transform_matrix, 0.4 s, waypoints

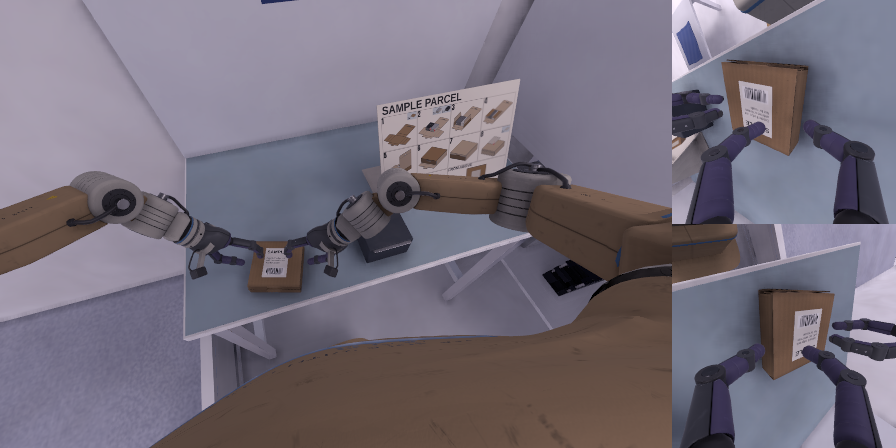R 372 -26 64, 20 57 -80, 26 76 60, 43, tips 0 -31 146, 0 29 147. L 411 97 60, -9 -48 -87, 18 86 -49, 44, tips 0 31 146, 0 -30 147. Base. Head -18 57. Camera 84 -22 644, 51 -17 -84, -31 -95 0
right matrix: -0.945 0.261 0.197 0.372 0.327 0.755 0.568 -0.026 0.000 0.601 -0.799 0.064; gripper: 0.043; thumb: 0.000 -0.031 0.146; index: 0.000 0.029 0.147
left matrix: -0.979 0.181 -0.090 0.411 0.202 0.855 -0.478 0.097 -0.010 -0.486 -0.874 0.060; gripper: 0.044; thumb: 0.000 0.031 0.146; index: 0.000 -0.030 0.147
base: 0.000 0.000 0.000
head: -0.313 0.996

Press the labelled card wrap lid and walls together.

right matrix: -0.891 0.394 0.224 0.343 0.454 0.770 0.449 -0.048 0.004 0.502 -0.865 0.134; gripper: 0.049; thumb: 0.000 -0.034 0.146; index: 0.000 0.033 0.147
left matrix: -0.991 0.131 0.039 0.413 0.105 0.912 -0.396 0.133 -0.088 -0.389 -0.917 0.130; gripper: 0.050; thumb: 0.000 0.034 0.146; index: 0.000 -0.033 0.147
head: -0.310 0.995
